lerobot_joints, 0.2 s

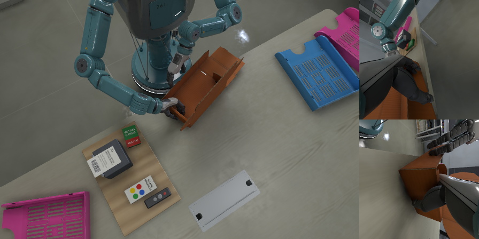R joints 53 47 -39 88 93 -62 -102, 598 -234 771, 56 15 -81, -27 96 -2, 5, tips 17 39 124, 21 59 124, 4 58 125. L joints 66 -1 -67 101 35 -81 9, 450 -139 812, 17 6 -98, -34 94 -1, 77, tips 15 -1 124, 21 -93 125, 3 -94 126. Torso joints 183. Base. Camera 902 -425 1744, -28 18 -94, 55 84 0
{"right_j1.pos": 53.3, "right_j2.pos": 46.8, "right_j3.pos": -38.7, "right_j4.pos": 87.6, "right_j5.pos": 93.4, "right_j6.pos": -62.5, "right_j7.pos": -101.7, "right_grip.pos": 5, "right_thumb_x.pos": 16.6, "right_thumb_y.pos": 38.9, "right_thumb_z.pos": 123.6, "right_index_x.pos": 21.2, "right_index_y.pos": 59.1, "right_index_z.pos": 123.7, "right_middle_x.pos": 3.6, "right_middle_y.pos": 58.4, "right_middle_z.pos": 125.0, "left_j1.pos": 66.0, "left_j2.pos": -0.8, "left_j3.pos": -66.9, "left_j4.pos": 101.2, "left_j5.pos": 35.4, "left_j6.pos": -81.0, "left_j7.pos": 9.3, "left_grip.pos": 80, "left_thumb_x.pos": 15.4, "left_thumb_y.pos": -1.1, "left_thumb_z.pos": 124.4, "left_index_x.pos": 21.2, "left_index_y.pos": -92.6, "left_index_z.pos": 125.3, "left_middle_x.pos": 3.1, "left_middle_y.pos": -94.1, "left_middle_z.pos": 125.8, "t1.pos": 182.8, "forward.pos": 0.0, "left.pos": 0.0, "turn_left.pos": 0.0}

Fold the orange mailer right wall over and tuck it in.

{"right_j1.pos": 52.9, "right_j2.pos": 47.1, "right_j3.pos": -39.1, "right_j4.pos": 88.7, "right_j5.pos": 92.0, "right_j6.pos": -61.8, "right_j7.pos": -101.8, "right_grip.pos": 0, "right_thumb_x.pos": 16.9, "right_thumb_y.pos": 50.8, "right_thumb_z.pos": 119.4, "right_index_x.pos": 21.1, "right_index_y.pos": 55.0, "right_index_z.pos": 122.4, "right_middle_x.pos": 4.1, "right_middle_y.pos": 54.2, "right_middle_z.pos": 123.4, "left_j1.pos": 65.7, "left_j2.pos": -0.9, "left_j3.pos": -67.2, "left_j4.pos": 103.0, "left_j5.pos": 35.2, "left_j6.pos": -82.2, "left_j7.pos": 10.1, "left_grip.pos": 81, "left_thumb_x.pos": 15.1, "left_thumb_y.pos": -0.3, "left_thumb_z.pos": 124.5, "left_index_x.pos": 21.2, "left_index_y.pos": -92.3, "left_index_z.pos": 125.1, "left_middle_x.pos": 4.1, "left_middle_y.pos": -93.1, "left_middle_z.pos": 125.8, "t1.pos": 182.7, "forward.pos": 0.0, "left.pos": 0.0, "turn_left.pos": 0.0}
